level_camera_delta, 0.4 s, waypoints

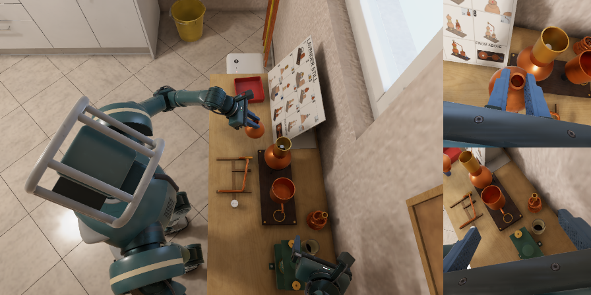R 252 825 74, 24 74 62, 93 0 -37, 110. L 121 970 536, 71 71 -5, -7 0 -100, 21. Base. Camera 1233, -1 91 41, 100 1 0

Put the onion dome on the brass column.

R500500500500500500500 L553425433500500500479 B500500500
